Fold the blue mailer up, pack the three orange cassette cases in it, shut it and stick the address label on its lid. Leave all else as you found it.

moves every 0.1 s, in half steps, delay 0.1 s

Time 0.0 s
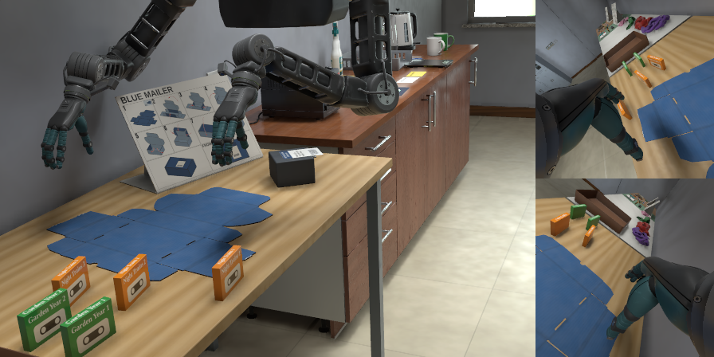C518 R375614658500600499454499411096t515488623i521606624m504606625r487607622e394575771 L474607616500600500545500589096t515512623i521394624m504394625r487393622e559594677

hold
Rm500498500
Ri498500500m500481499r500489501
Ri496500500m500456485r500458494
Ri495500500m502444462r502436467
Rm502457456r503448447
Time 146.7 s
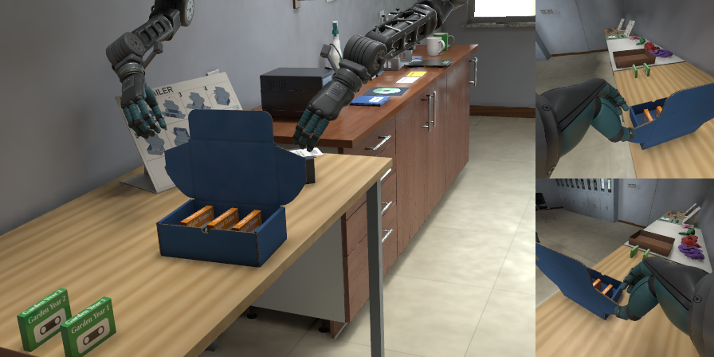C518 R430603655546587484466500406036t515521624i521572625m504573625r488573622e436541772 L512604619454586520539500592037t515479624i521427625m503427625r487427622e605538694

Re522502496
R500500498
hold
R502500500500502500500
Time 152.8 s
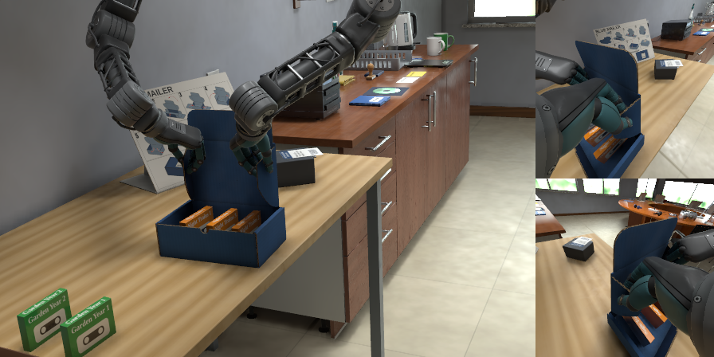C518 R446618639496591542599499512000t516541624i521554626m504551624r488548619e401548693 L492618620534590526560500420000t516461624i521448625m505451624r489455620e554541631

Re541520515 Lt501465480m499506497
Rt500535480r500498499
hold
hold
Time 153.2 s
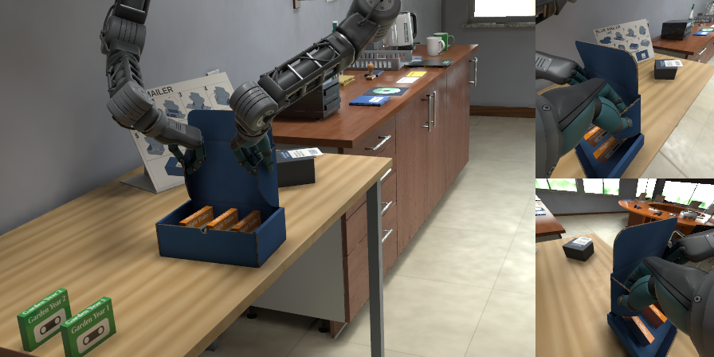C518 R446618639496591542599499512000t516541624i521554626m504551624r488548619e408552696 L492618620534590526560500420000t516461624i521448625m504451624r489455620e554540631

R494502501500530500500t500532483i498477488m501494497 L507500495500472500500t501469484i498522488m501504498
R489502504502558500500t499515494i499489496m500497499r500499500e495516566 L513500492502444500500t500485494i499511496m501502499r500501500
R485502509504568499500t500499500i500501500m500501500r500501500 L517500493504432497500t500501500i500499500m500499500r500500499
R485504507504570501500t500498500i500503500m500502500r500503500 L517500491504430497500t500502500i500497500m499498500r500498500e580506531
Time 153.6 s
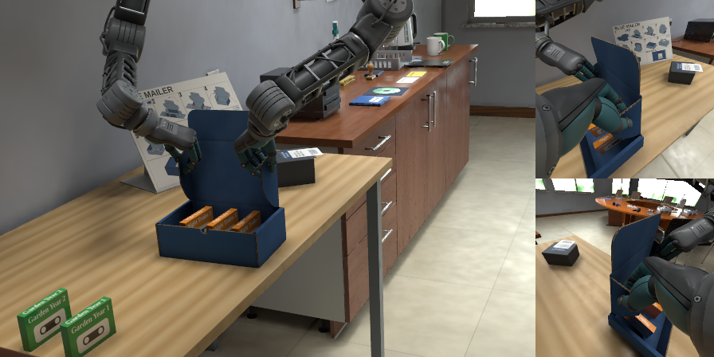C518 R445618639507590543599499485000t516540624i521553626m504551625r488549620e407554703 L493618619526590535579500439000t516462624i521448625m504450624r489454620e560542633

R485504509504572499500t500497500i500506500m500505500r500505500 L517502493504430499500t500503500i500495500m499495500r500495500
R486502511504572497500t500488500i500515500m500514500r500515501 L519502495504430499500t500511499i500485500m500486500r500483501
R484502515504570497500t500480499i500517500m500514500r500519502 L522500496506430499500t499519499i500482500m500481501r500475502
R482498513506568497500t500482499i500513500m500515501 L524496496508434501500r499481501
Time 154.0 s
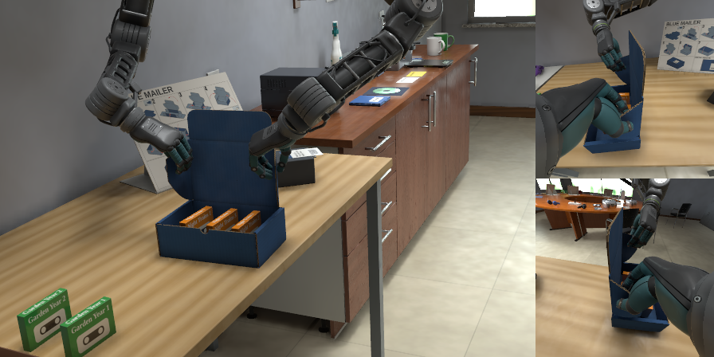C518 R442618641530588536578500437015t516532624i521563626m504560624r488558620e407556721 L496618618506588546599500487015t516470624i521439625m503441624r488444620e577543642

R479480506503554495500t499492500r500510501 L524480488506448501500t499507500m500490501r499489501
R471460497502536498500t499500501 L520460476504464501500t500499501
R463440486502522500500e497494521 L514440463502480502500
R459434487500512500500t500502500 L512432465500486502500r500499500
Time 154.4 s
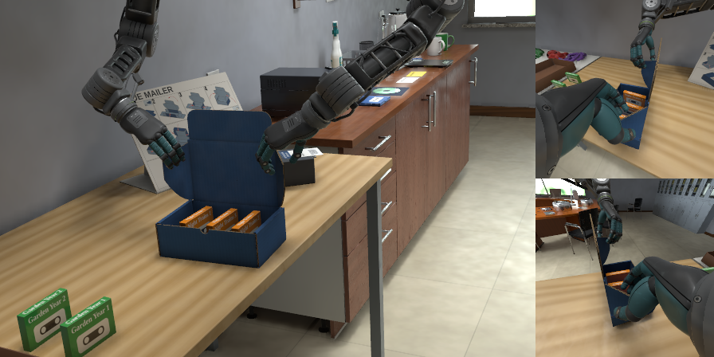C518 R437612641543587525551500414038t515520624i521573626m504572625r488572621e410555736 L500612614489586549598500522038t515480624i521428625m503428625r487428622e590541650

R448452503r500501500 L511426480505476503500
R435476523504504499500 L507428505512464508500
R447496531516520499500 L506432521514452512500
R469506530530540499500 L505438528515446514500
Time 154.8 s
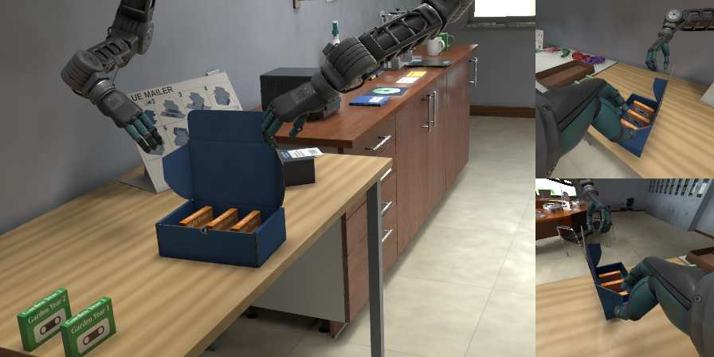C518 R425603643544586524545502411036t515521624i521573626m504572625r488573621e405553739 L501596611475583549590502542037t515479624i521428625m503428625r487427622e599535652

R487512529538554498500 L507450531514448512500e562456544
R493514528540562497500 L503462532514454512500
R497516529538566498500e553502540 L501470530514456512500
R499516531536570498500 L503478530514456510500
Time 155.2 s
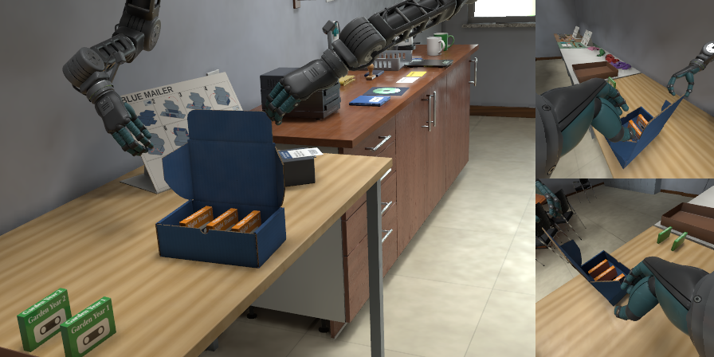C518 R422606650559577525500531405036t515521624i521573626m504572625r488573621e413552748 L501585618448574542565503576037t515479624i521428625m503428625r487427622e615525663

R501516530532572497500 L503486528512458510500
R501516528530572497500e558490543 L500494524510462510500
R503514528526574498500e540482546 L499506520508474509500
R504510524522574498500e519474552 L500516512505484503500
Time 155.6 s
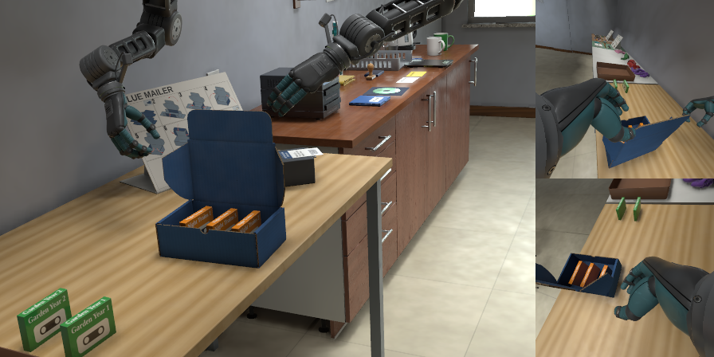C518 R423609655570571509460550423036t515521624i521573626m504572625r488573621e423551755 L501582623434568532544501590037t515479624i521428625m503428625r487427622e618524673

R507508519518576497500e522476545 L501514504502492502500
R504506513516572497500e524480536 L499510504
R505502507508546499500e514488520
R500500502502516500500e503494508
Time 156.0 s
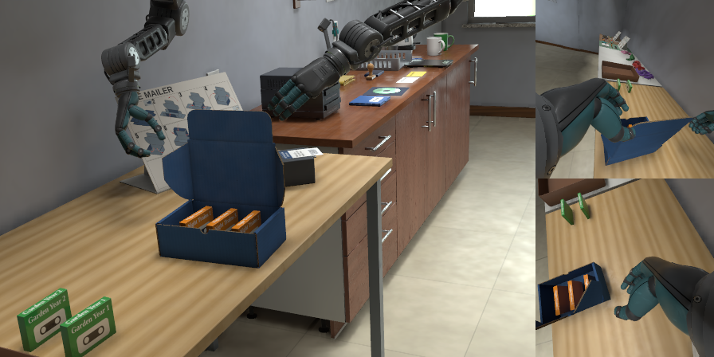C518 R424610658569570481429559460036t515521624i521573626m504572625r488573621e428546765 L501585624431567529539500592037t515479624i521428625m503428625r487427622e616527679

hold
hold
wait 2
Rt500499500i500501500
Rt500492502i499510502m500491495r500495498
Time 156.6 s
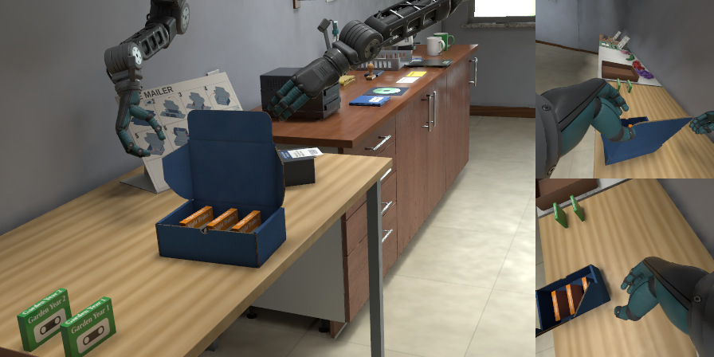C518 R424610658568570479428559463037t515521624i521573626m504572625r488573621e429545766 L501585624431567529539500592037t515479624i521428625m503428625r487427622e616527679

Rt500481501i497521501m501476477r500481487
Rt500472500i495527499m502474462r501469467
Rt500474497i495523496m503483461r502473453
Rm502494475r502487462
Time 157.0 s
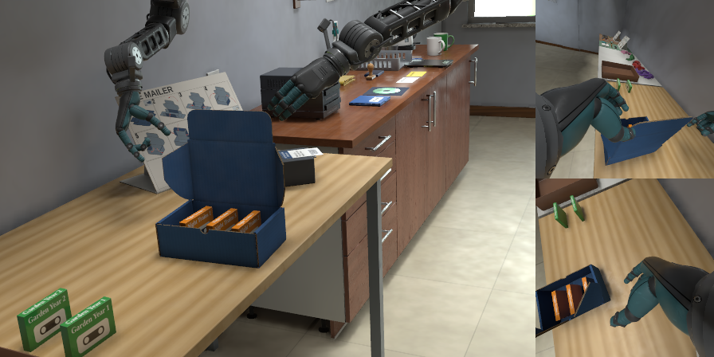C518 R424610658568570479428559463058t515499625i517597626m506546595r489546599e429545766 L501585624431567529539500592037t515479624i521428625m503428625r487427622e616527679

Rm500498489r501498478
Rm500499494r501501492
Rm500500495r500500496
Rr500500498
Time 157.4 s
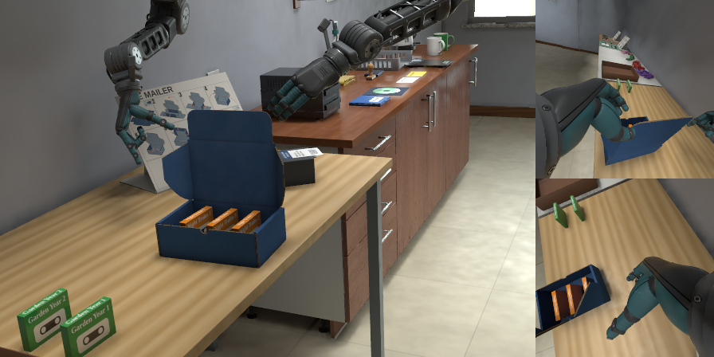C518 R424610658568570479428559463070t515488623i515602625m506543576r490540567e429545766 L501585624432567529539500592037t515479624i521428625m503428625r487427622e616527679

hold
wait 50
Rt500503501i500499500 L498502500t500498500m501501500r500501500
Rt500517501i500488500 L481518505498500500500t500495500i500504500m501505500r500505500
L464534512t500495500
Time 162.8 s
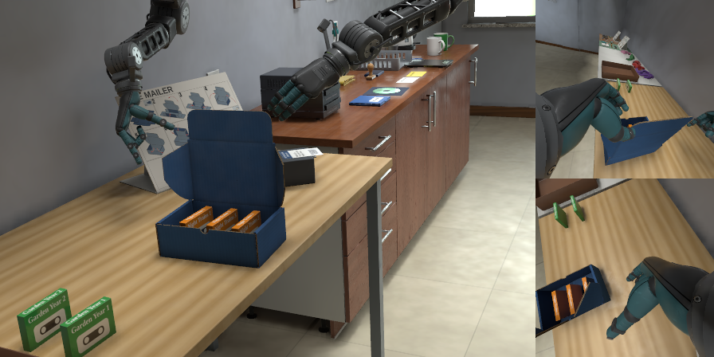C518 R424610658568570479428559462068t515489623i515599626m506544574r490540566e429545766 L501585624432567529539500592035t515478624i521428625m504428625r487428622e616527679

Rt500513500 L454542518496500501500t500495500i500504500m500505500r500505500
Rt500511500i500491500 L458538515496500501500t500496500i500504500m500505500r500505500
Rt500507500i500494500 L475524508t500496500i500504500m500505500r500505500
Rt501520499i501481499m500500498r500500498 Lt500496500i500504500m500505500r500505500
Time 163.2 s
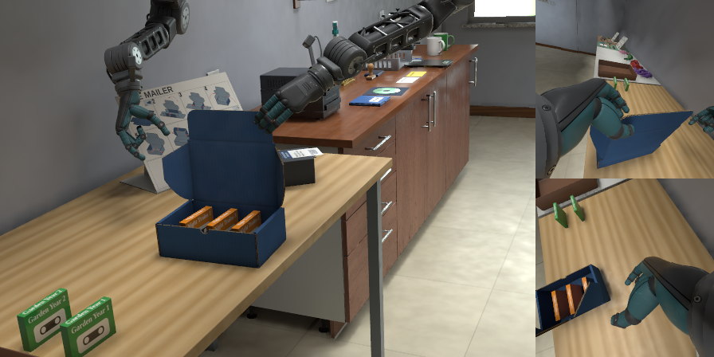C518 R423610658568570479428559463042t515508624i515586626m506544574r490540566e429545766 L492594628431567528540503592024t515472624i521433625m504435625r487434622e608537684

Rt500504500i500496500m500500501r500501500 Lt500496500i500504500m500505500r500505500
Rt501513499i501487499m500500499r500500499 L500500502t499496500i500504500m500505500r500505500
Rt499494500i499505500m500500501r500500501 Lt499496500i500504500m500505500r500505500
Rt500495500 Lt500495500i500504500m500505500r500505500
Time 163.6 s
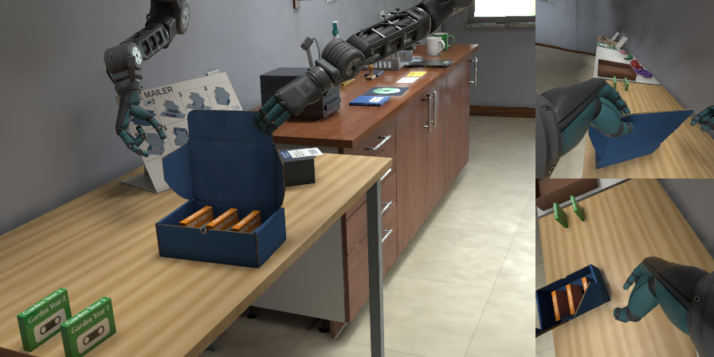C518 R424610658568570479428559463024t515520624i516574625m506544574r490540565e429545766 L491594628431567528540503592013t515468624i521438625m504441625r487441622e607538684

Lt500495500i500504500m500505500r500505500
Lt500495500i500505500m500505500r500505500
Lt500495500i500505500m500505500r500505500
Lt500495500i500505500
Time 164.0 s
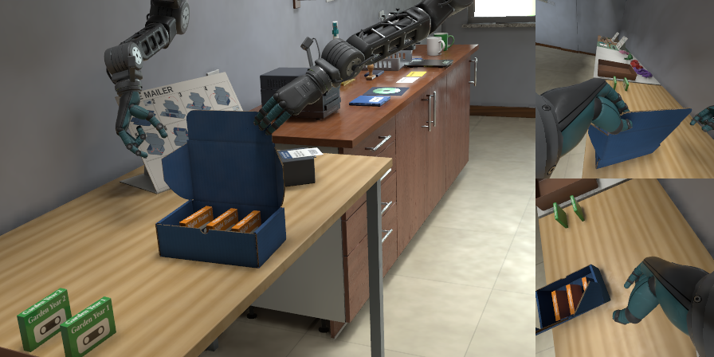C518 R424610658568570479428559463033t515513624i515580625m506543574r490540566e429545766 L491594628431567528540503592003t515463625i521443625m504447626r487447622e607538684

Lt500500499i500505500m500500499r500501500
Lt501490497i500503499m500503498r500502499
Lt503475490i499511495m500507496r501504498
Lt505462480i499517490m501511494r501506497
